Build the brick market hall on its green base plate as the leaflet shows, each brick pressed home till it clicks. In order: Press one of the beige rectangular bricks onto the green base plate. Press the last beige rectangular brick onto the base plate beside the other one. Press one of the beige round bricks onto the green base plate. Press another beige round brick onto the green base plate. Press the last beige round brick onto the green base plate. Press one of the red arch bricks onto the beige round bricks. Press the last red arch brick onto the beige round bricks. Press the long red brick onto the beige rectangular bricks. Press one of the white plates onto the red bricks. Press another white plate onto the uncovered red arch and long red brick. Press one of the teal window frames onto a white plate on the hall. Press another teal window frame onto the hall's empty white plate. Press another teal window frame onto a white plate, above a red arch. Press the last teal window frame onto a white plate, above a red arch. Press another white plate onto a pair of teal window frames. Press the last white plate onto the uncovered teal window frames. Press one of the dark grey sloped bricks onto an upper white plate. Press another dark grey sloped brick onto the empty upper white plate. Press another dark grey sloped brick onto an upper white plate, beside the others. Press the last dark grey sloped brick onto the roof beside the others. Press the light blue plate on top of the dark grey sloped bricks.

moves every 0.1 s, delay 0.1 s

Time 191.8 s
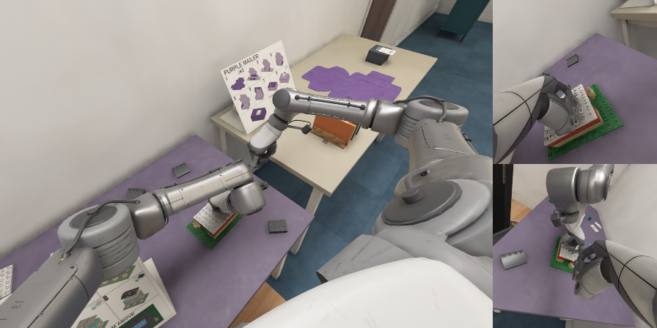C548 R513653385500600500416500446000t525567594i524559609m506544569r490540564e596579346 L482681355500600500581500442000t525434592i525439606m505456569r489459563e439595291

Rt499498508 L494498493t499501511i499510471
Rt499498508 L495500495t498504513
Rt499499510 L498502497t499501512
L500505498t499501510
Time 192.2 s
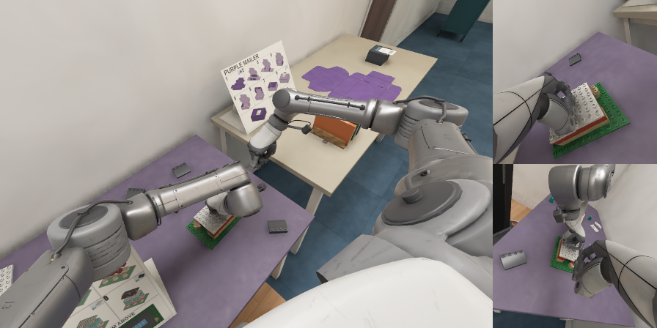C548 R513653385500600500416500446000t525566594i524559610m506544569r490540564e596579346 L480680352500600500581500442000t525434592i524439606m505456569r489459563e435594291

L500509499t499502511
Rt499498510 L500511499t499501512
L500512498t499501513i499510469e508510495
Rt499500507 L500516498i499509465
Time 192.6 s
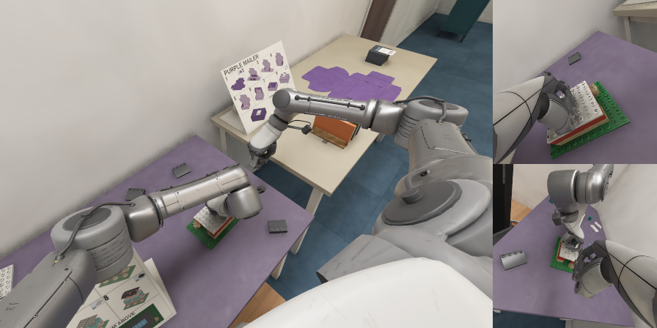C548 R513653385500600500416500446000t525566595i524559610m506544569r490540564e596579347 L480682353500600501581501442000t525435592i524439607m505456569r489459563e436596291

Rt499499507 L499518499i499509462
Rt498496510 L500518499i499508459
Rt499500510 Li499508457
Rt499500507
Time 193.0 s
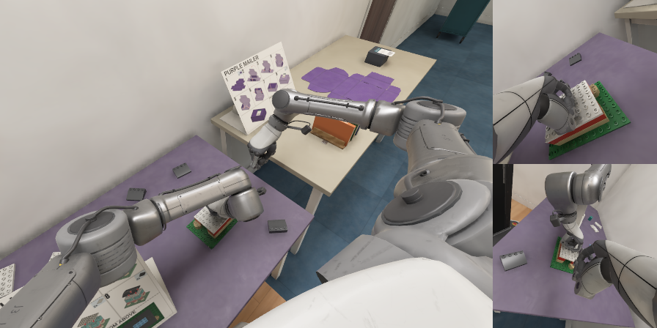C548 R513653386500600500416500446000t525566594i524559609m506544569r490540564e595580348 L479684355498600504582504442000t525435592i524439607m505456569r489459563e437597291

hold
Rt498496510
Rt499500510 Lt499500511
Rt499500508 Lt499501511
Lt499500513i498508457
Rt498496510 Lt499499511
Rt499499510 Lt498503514
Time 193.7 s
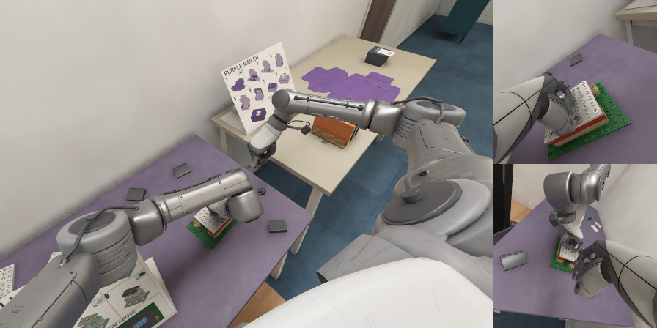C548 R513653386500600500416500446000t525566594i524559609m506544569r490540564e595580349 L479684355498600505582505443000t525435591i524439605m505456569r489459563e438597291

Rt499500508 L501514499t499501514
Rt498497510 L501511499t499501512i498507458
Rt499498510 L501506499t499499511
Rt499499508 L501499499495501498500t499499513
Rt499500509 L501490499t499500512
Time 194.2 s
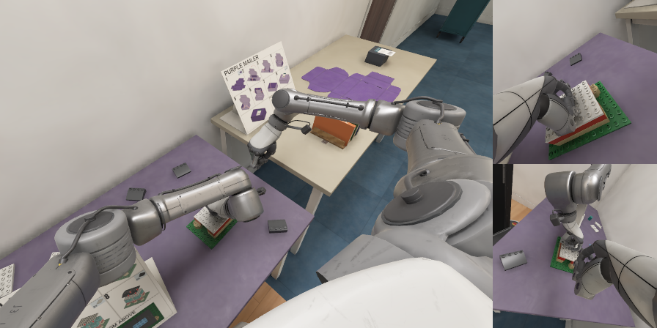C548 R513653386500600500416500446000t525566595i524559609m506544569r490540564e595579348 L479683354499600504582503443000t525435591i525439605m505456569r489459563e437597291

Rt499500508 L500481498t499502512i498508458
Rt499498508 L500472497t499501513i498510465
Rt499499509 L500472497t498502514i498510469
Rt499498510 L499479498t499501511i499509470
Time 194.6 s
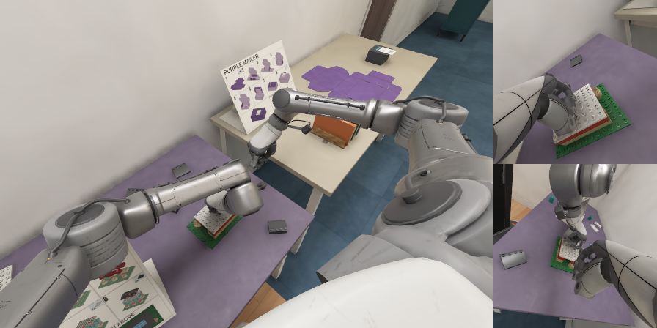C548 R513653385500600500416500446000t525567594i524559609m506544569r490540564e596579346 L480676352500600500582500442000t525434592i525439606m505456569r489459563e433593291

Rt499499508 L500488499t498504513i499510471
Rt498496510 L499494500t499501513
Rt499499510 L499498499t499500510
Rt499500508 Lt498504513
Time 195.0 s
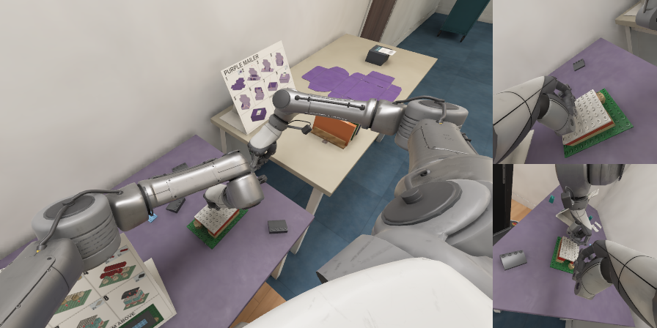C548 R513653385500600500416500446000t525566594i524559609m506544569r490540564e596579346 L480670352500600500581500442000t525434592i524439606m505456569r489459563e432589293

Rt499500509 Lt499501512
Rt499498510 Lt499501510
Rt499499507 Lt499503510
Rt499499509i499491465 Lt498506516i499511478m500501502
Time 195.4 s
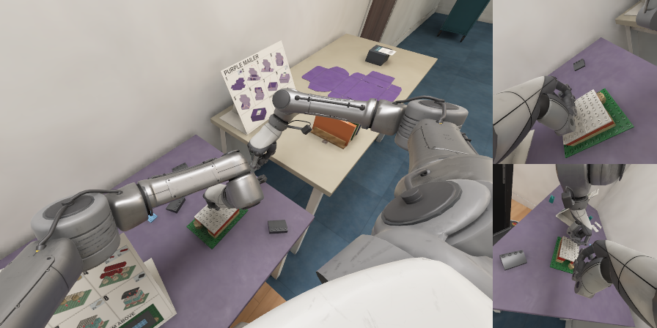C548 R513653385500600500416500446000t525566595i524559610m506544569r490540564e596579346 L480670352500600500581500442000t525434592i524439606m505456569r489459563e431589293

Rt499498508 Lt494522529i499510500m500502516r500500501
Rt498496511 Lt488551539i501491527m500484549r500499503
Rt499500507 Lt485574536i503458530m501454562r500498506
Lt486573524i502445515m501433548r500498506
Rt499499508 Lt493542502i500460502m501444520r500498505
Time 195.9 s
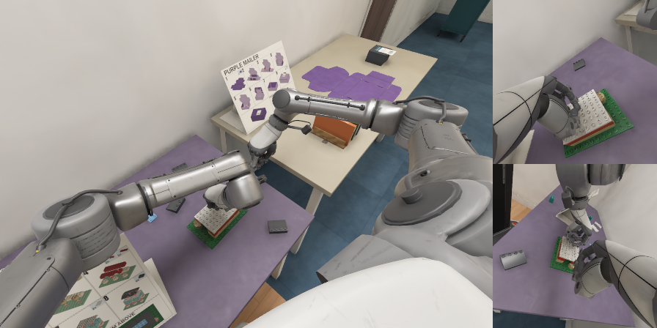C548 R513653385500600500416500446000t525566595i524559610m506544569r490540564e596579346 L480670352500600500581500442017t516469628i526428633m505445616r489459566e431590293

Rt499500509 Lt498515498i499482496m501469502
Rt499499510 Lt499504501
Rt499500507 Lt500500501
Rt498496510 Lt500498502i499500500
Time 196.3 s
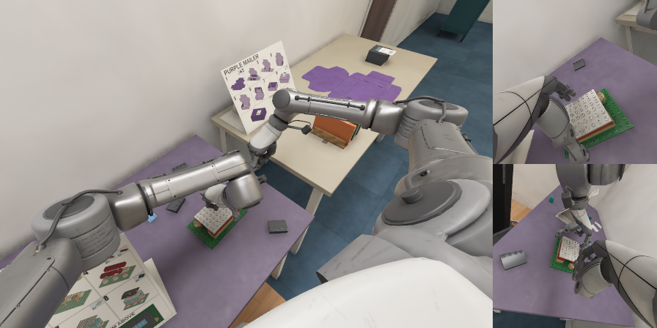C548 R513653385500600500416500446000t525566595i524559610m506544569r490540564e596579346 L480670352500600500581500442104t509512630i527386634m507389635r489457571e431590293

Rt499499509 L500497499
Rt499500507 L500494499e501502500
Rt498497510 L499489498t500500501
Rt499498510 L496485498500499500500t501496501i500504501m500502500
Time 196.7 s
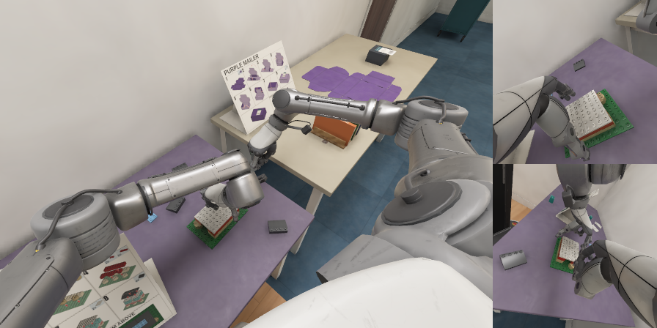C548 R513653385500600500416500446000t525566595i524559610m506544569r490540564e596579346 L480669352500600500582500442104t509510632i526386634m507388635r489457571e431589293

Rt499499507 L487484498500497500500t501491501i500507502m500505500
Rt499500509 L478486496500495500500t502487500i500510501m500508500e484483504
Rt499500507 L464491494500493500500t502488500i500512500m500510500e477475505
Rt499500509 L454497493500492500500t502489500i500510499m500511500e472480501
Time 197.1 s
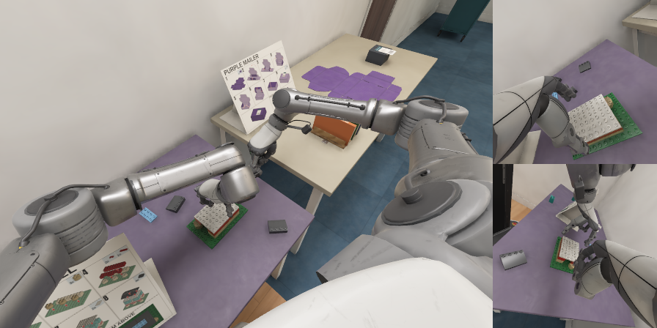C548 R513653385500600500416500446000t525566594i524559609m506544569r490540564e596579346 L475663352500600500584500445093t510502634i526393636m507392635r489457571e426585294

Rt499498510 L449501493500492500500t502489500i500509499m500511500e466491493
Rt499499508 L447502492500491500500t501495500i500509500m500511500e466498489
Rt498496510 L446503492500491500500t501496500i500506500m500505500e467499487
Rt499499509 L446503492499491500500t500497500i500506500m500505500e468499486
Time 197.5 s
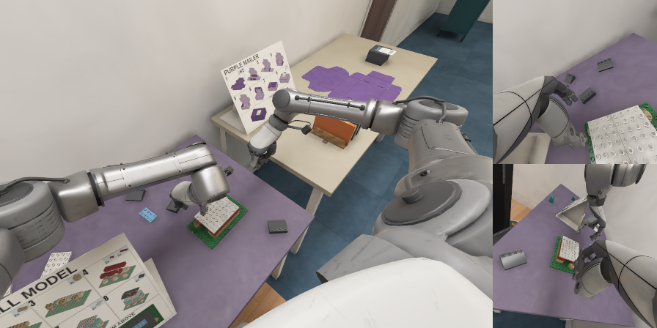C548 R513653385500600500416500446000t525567595i524559610m506544569r490540564e596579346 L454663349500600501590500456067t512489633i525406635m507406635r489457571e411580291

Rt499499507 L447503492499491500500i500501500m500501500e470499485
Rt498496510 L448503492500491501500t500490500i500504500m500505500r500500498e472499484
Rt499499510 L447503493500492501500t500499500i500501500m500502500r500500501e473499483
Rt499500508 L446503493500492500500r500500501
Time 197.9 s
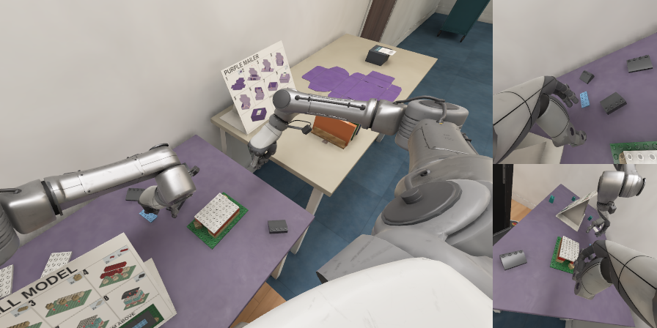C548 R514653385500600500416500446000t525566594i524559609m506544569r490540564e596579346 L431665346500600500595500469059t513485633i525411635m507410635r489457571e397579285

Rt499500509 L446502492500491500500
Rt499498510 L447503491500491500500
Rt499499508 L449503488500491500500
Rt498496510 L451503484500491501500
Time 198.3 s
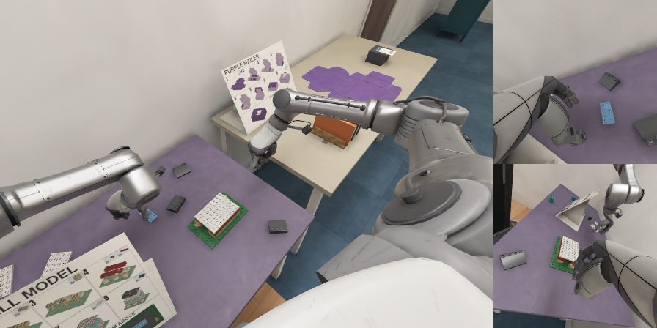C548 R514653385500600500416500446000t525567594i524559609m506544569r490540564e596579346 L408666344500600500598500481058t513486633i525412635m507412635r489457572e386577277

Rt499499510 L454502478500491501500
Rt499499508 L456502472500492500500
Rt498496510 L458503467500492500500e476501471
Rt499499510 L459503465500491500500
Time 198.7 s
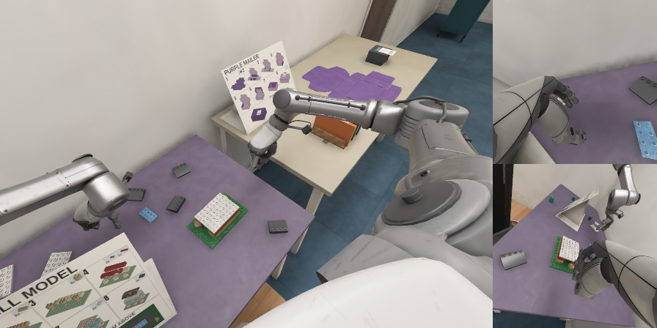C548 R514653385500600500416500446000t525567594i524559609m506544569r490540564e596579346 L388668335500600500600500494058t513486633i525412635m507412635r489457572e375576267

Rt499500507 L459503464500491500500
Rt499499508 L460503464500491500500
Rt499500509 L460503464500491500500
Rt499499510 L460503464500491500500
